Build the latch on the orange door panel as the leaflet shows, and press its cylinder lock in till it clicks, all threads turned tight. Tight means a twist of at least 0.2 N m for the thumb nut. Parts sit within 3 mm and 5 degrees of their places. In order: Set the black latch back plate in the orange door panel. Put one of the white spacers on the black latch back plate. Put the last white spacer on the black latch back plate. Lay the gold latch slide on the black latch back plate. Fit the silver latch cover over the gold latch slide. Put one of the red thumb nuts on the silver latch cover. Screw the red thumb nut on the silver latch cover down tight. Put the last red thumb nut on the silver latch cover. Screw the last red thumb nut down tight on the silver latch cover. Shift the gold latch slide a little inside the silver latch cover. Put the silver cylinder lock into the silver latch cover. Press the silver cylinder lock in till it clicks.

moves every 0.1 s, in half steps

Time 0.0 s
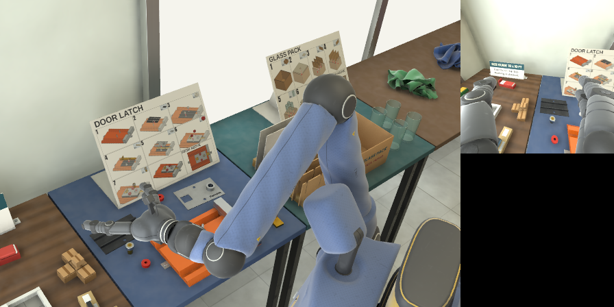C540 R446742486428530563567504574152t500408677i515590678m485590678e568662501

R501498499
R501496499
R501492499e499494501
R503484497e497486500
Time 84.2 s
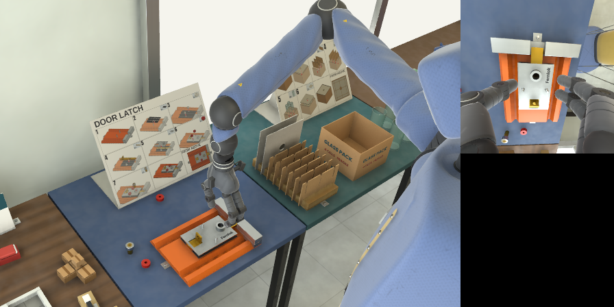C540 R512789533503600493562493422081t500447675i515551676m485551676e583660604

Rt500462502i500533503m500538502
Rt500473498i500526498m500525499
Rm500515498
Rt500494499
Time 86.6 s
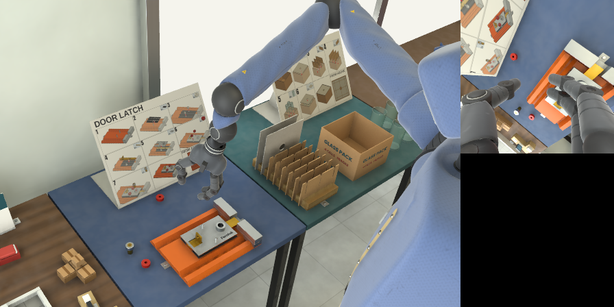C540 R490777548472595513589531468049t500458677i515530678m485530678e587652604

R475500514510478501500t500513500
R476502516508478500500t500504499i500497499m500495499
R475504517507478499500t500513496i500489497m500489497
R475506517507476496500t500504499i500498500m500498500
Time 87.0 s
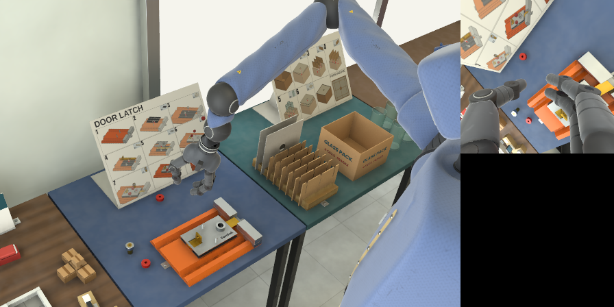C540 R485778552469594514593533485032t500470676i515524677m485524677e586651603

R473506516507478493500t500511497i500494498m500494498
R475506514504478493500t500498502i500505502m500505502
R475506514503478491500i500505501m500505501
R476506516503480489500
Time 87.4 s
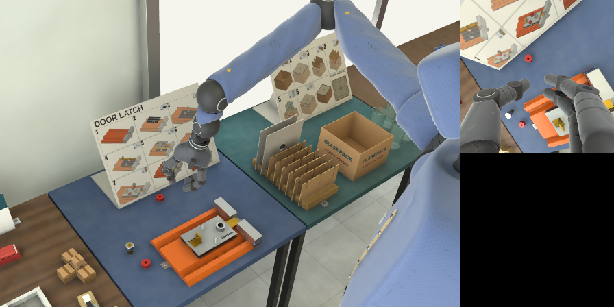C540 R479780556473595512596527503028t500474676i515524678m485524678e582652601

R476506513501480487500e470500485
R476508513498480487500e474498486
R476510513497480486500
R478512514497482486500
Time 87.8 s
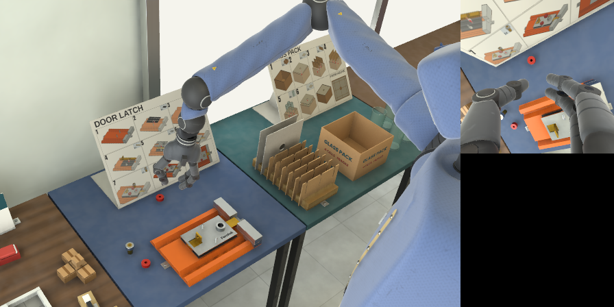C540 R474783559481598508597517518032t500472677i515526678m485527678e576651598

R478512514497482486500
R478514514497482486500
R478516514497482486500
R476518513497480486500
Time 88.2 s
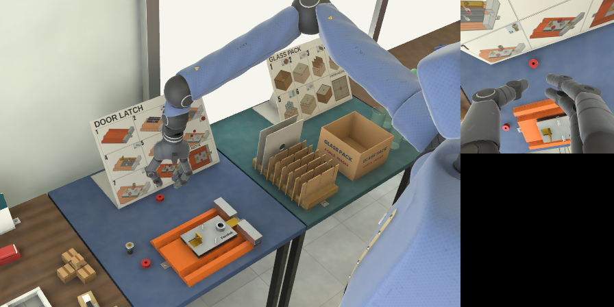C540 R469787563492600503595507531032t500472677i515526678m485527678e568653593

R475522514497480489500
R473528516497480489500
R478534514499482493500
R480536512500486497500
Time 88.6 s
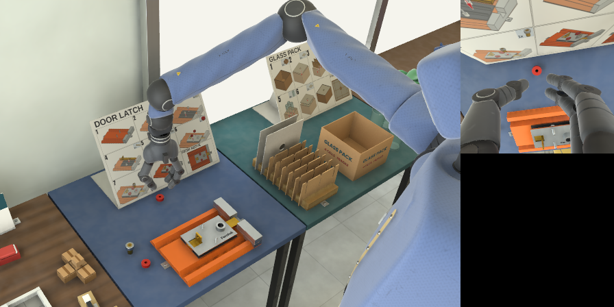C540 R463794567500600500589500545032t500472677i515527678m485527678e558657588

R490536507
R496530501
R499518499
R500508497
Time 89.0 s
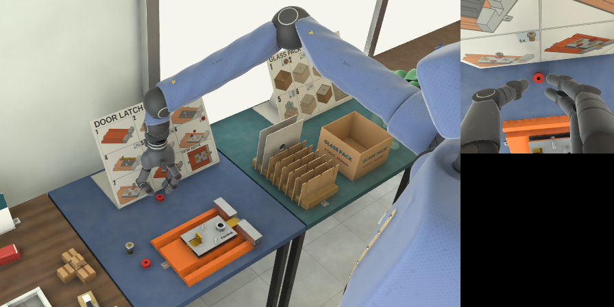C540 R461801568500600500588500548032t500472677i515527678m485527678e556661586

hold
hold
hold
R501506499
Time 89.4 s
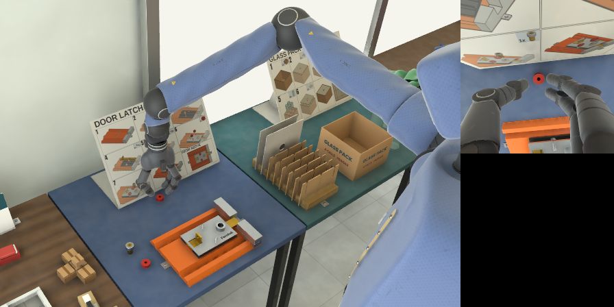C540 R461801568500600500588500548032t500472677i515527678m485527678e556662586

R501516499
R501520499
R499520499
R500520497
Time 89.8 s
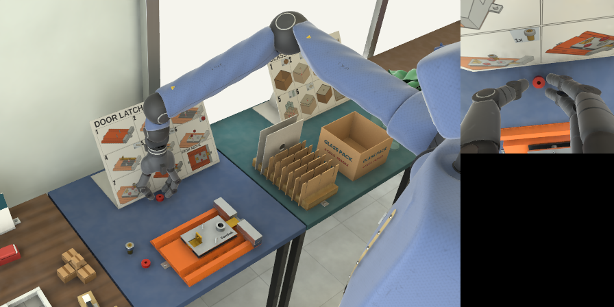C540 R461806569500600500588500548032t500472677i515527678m485527678e555665586

R501516499e494530500
R501510499e501528504
R500504497e500528503
R501500496
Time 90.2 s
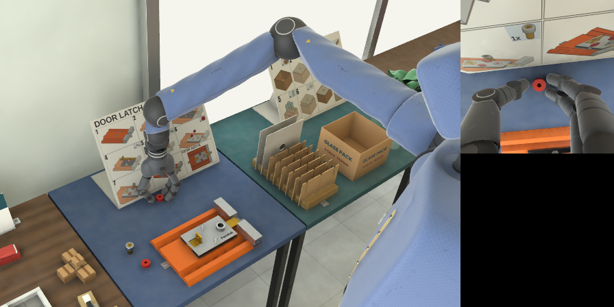C540 R461809569500600500588500548032t500472677i515527678m485527678e555669587

hold
hold
hold
Rt500505500i500496500m500495500
hold
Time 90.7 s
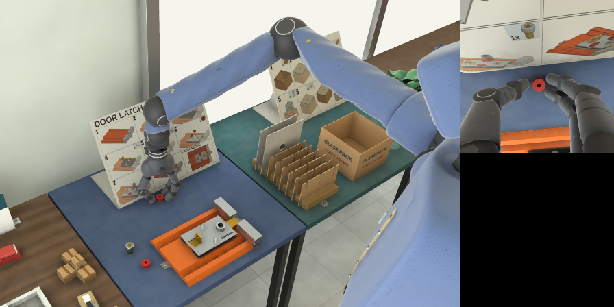C540 R461809569500600500588500548028t500475677i515525678m485525678e555670587

Rt500505500i500496500m500495500
Rt500505500i500496500m500495500
Rt500505500i500496500m500495500
Rt500505500i500496500m500495500
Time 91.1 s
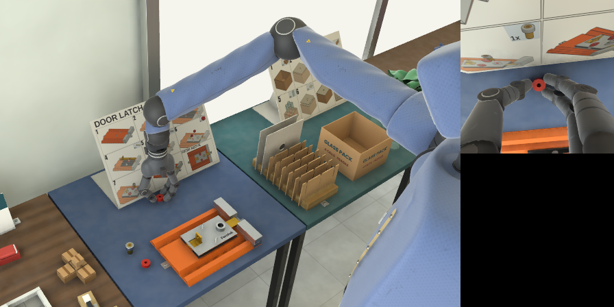C540 R461809569500600500588500548019t500479677i515521678m485520679e555670587

Rt500500499i500499500m500500499
Rt500504498i500498499m500497498
Rt500507497i500496498m500495498
Rt500509497i500495498m500493498
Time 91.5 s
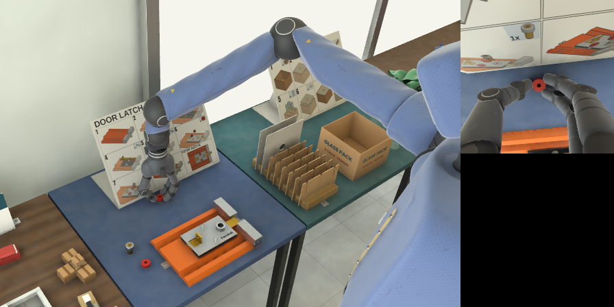C540 R461809569500600500588500548017t500480676i515520678m485520678e555670587

hold
hold
R500480497i500495498
R501462496500498500500
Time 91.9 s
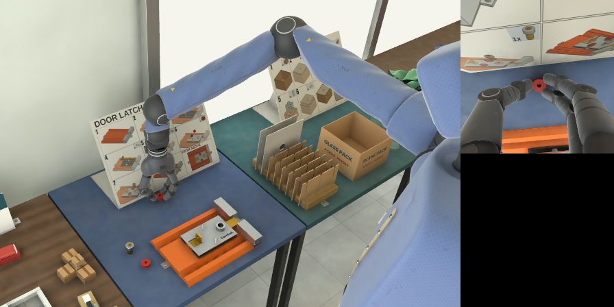C540 R461806569500600500588500548016t500481676i515520677m485519678e556669587

R508452491501492501500
R515450484503484503500
R520448480504476507500
R525452474507468513500
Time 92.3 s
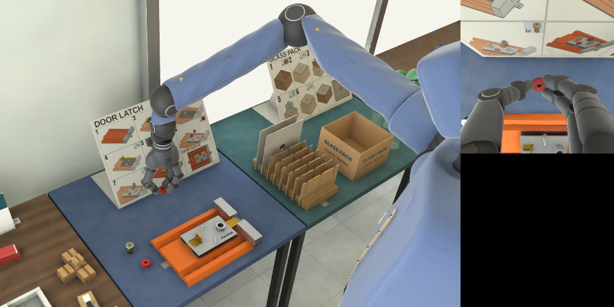C540 R464796566495600503580503560016t500481676i515520677m485519678e560661590

R529456470511462517500
R534460466514458520500
R538464461517452520500
R542466457520446517500e555494532
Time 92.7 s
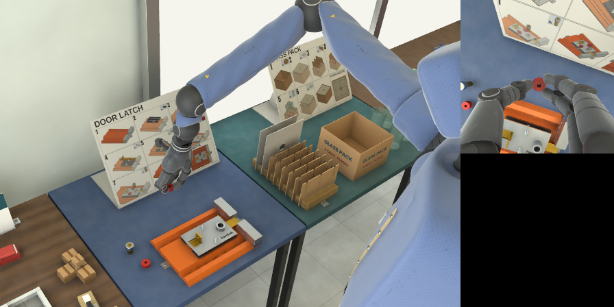C540 R472788558478597511554503584016t500481676i515520677m485519678e571651595

R545470457520444511500e547502526
R545476457518444504500
R542480454513444493500
R541484456507444479500
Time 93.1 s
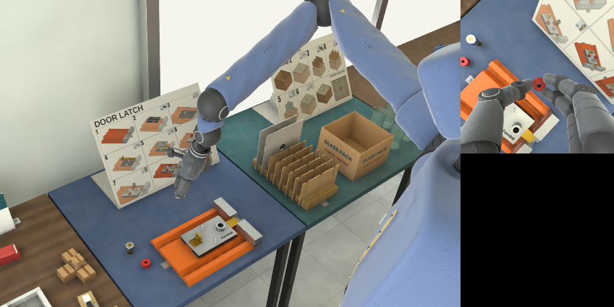C540 R481783549473596511514492599016t500481676i515520677m485519678e578648598

R541490456501446470500
R542496457497448469500e477478480
R541502459494454472500e476484482
R538506461494458475500
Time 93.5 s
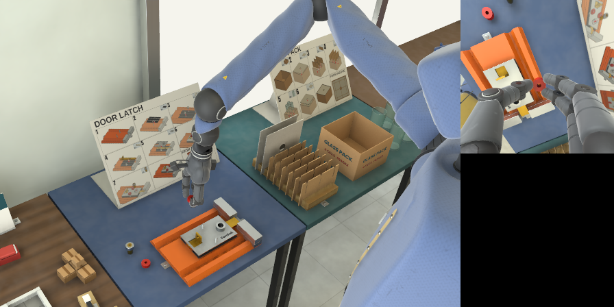C540 R491783540490599503474495596016t500481676i515520677m485519678e574642594

R535514464494464480500
R531518466494470486500
R528522471497476492500
R524524476499482496500
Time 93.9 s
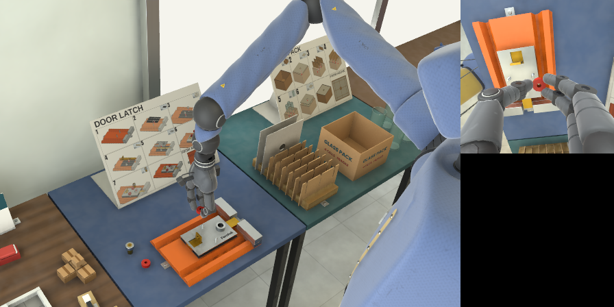C540 R497788534499600499453500588016t500481676i515520677m485519678e570643592

R515530481
R507532490500498497500
R503522494
R501508496500500500500
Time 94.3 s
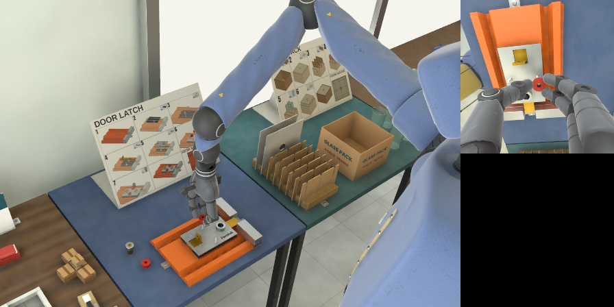C540 R499794532500600499451501587016t500481676i515520677m485519678e567647591

hold
R501496499
hold
hold
hold
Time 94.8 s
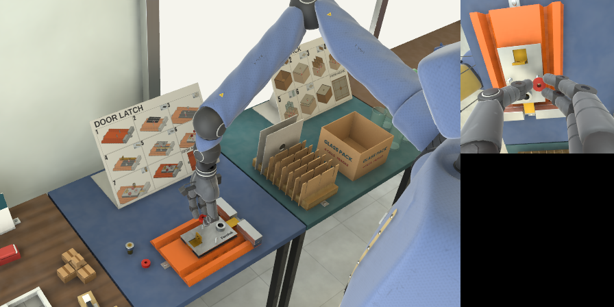C540 R499794532500600499451501587016t500481676i515520677m485519678e567648592

R501502496
R501506493
R501506493
R501504493
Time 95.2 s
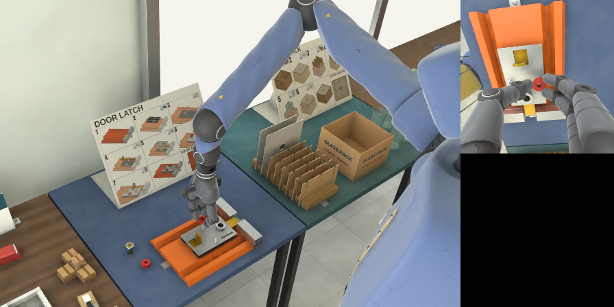C540 R499796531500600499451501587016t500481676i515520677m485519678e566649591

R501502496
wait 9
R500498497
hold
hold
R501500496
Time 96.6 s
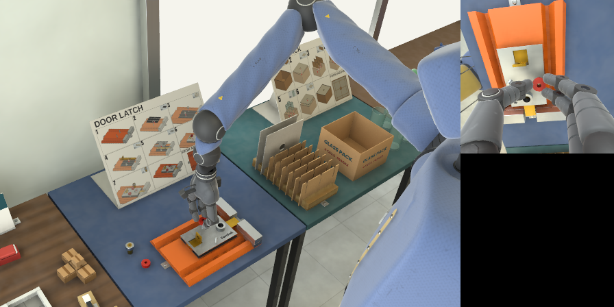C540 R499796531500600499451501587016t500481676i515520677m485519678e566649591

R501504496
R500508497
R500508497
R500506497
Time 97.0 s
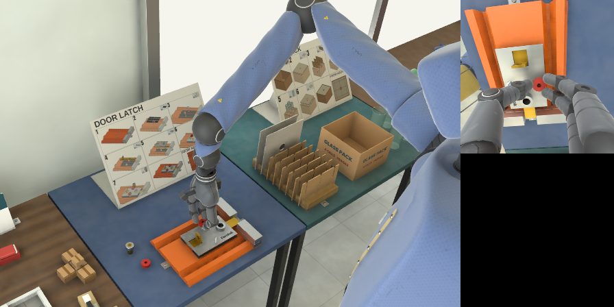C540 R499798531500600499451501587016t500481676i515520677m485519678e565650591

R500506497
R500506497e497506500
R500506497e497506500
R500504497e500502500
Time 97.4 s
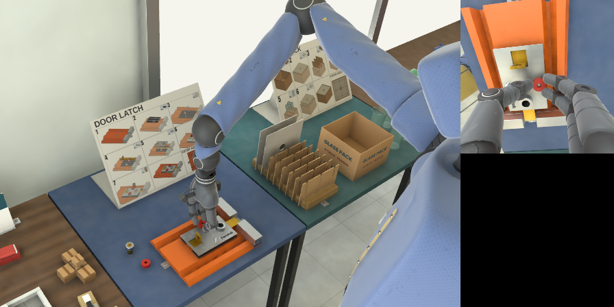C540 R499800531500600499451501587016t500481676i515520677m485519678e565651591

Re501504501
hold
R500498497
hold
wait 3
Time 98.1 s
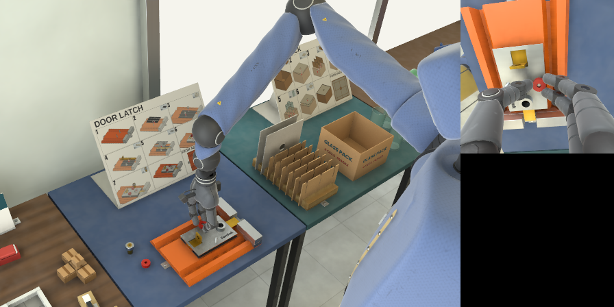C540 R499800531500600499451501587016t500481676i515520677m485519678e565651591

R499498496501540501500
R499498496503578500500
R499498496503594500500
R499498496503596500500e503528508
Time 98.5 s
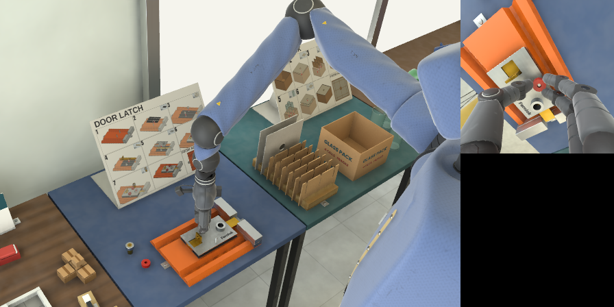C540 R498800531500600500506500600016t500481676i515520677m485519678e565656592

R499498496501596501500
R499498496501596501500
R499498496501596501500e506528508
R500500497500596500500
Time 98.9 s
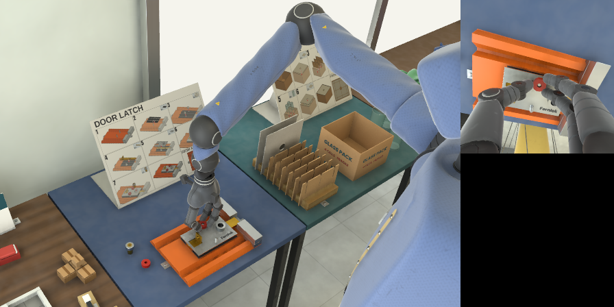C540 R498800531500600500571500570016t500481676i515520677m485520678e567661594

R499498496500596500500
R500498497501596501500
R500498497501598501500e509524508
R500498497500596500500
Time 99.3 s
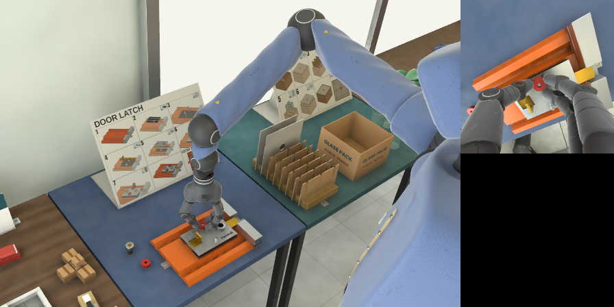C540 R497800532500600500600500503016t500481676i515520677m485519678e569667596

R501498496500596500500
R501498496501596501500
R501500496501598501500e506524506
R501498496500596500500
